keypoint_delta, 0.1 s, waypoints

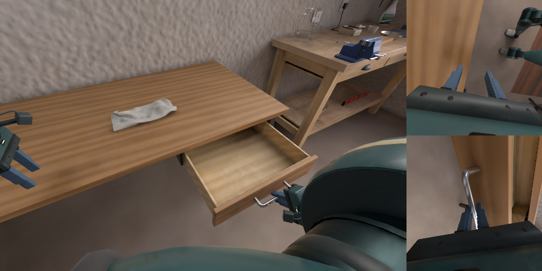R 259 587 312, -35 69 64, -33 -73 60, 12. L -443 385 264, 16 99 2, 48 -6 -88, 51. Base. Head -29 43. Camera 1298, 0 68 73, 100 0 0

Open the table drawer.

R500501497499493506507510493 L500500501501499499501500499 B499501500 E501500
